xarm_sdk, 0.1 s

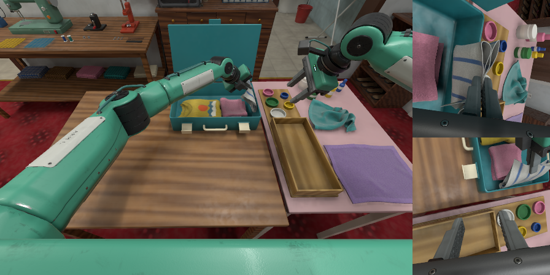R 589 -276 285, 33 26 -91, 94 1 34, 49. L 798 -191 150, 34 -66 -67, 1 -71 71, 3. Base. Head 0 52. Camera 132 -3 634, 62 0 -79, 0 -100 0
right.set_servo_cartesian([588.7, -276.4, 285.4, 159.2, -13.8, 96.0])
right.set_gripper_position(380)
left.set_servo_cartesian([797.7, -190.5, 150.2, 133.2, -13.6, 14.9])
left.set_gripper_position(24)
base.move(0.0, 0.0, 0.0)
head.move(0.1, 51.6)

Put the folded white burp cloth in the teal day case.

right.set_servo_cartesian([588.8, -276.3, 285.4, 159.2, -13.8, 96.0])
left.set_servo_cartesian([797.5, -192.9, 144.5, 133.1, -13.6, 15.0])
left.set_gripper_position(0)
base.move(0.1, 0.0, 0.0)
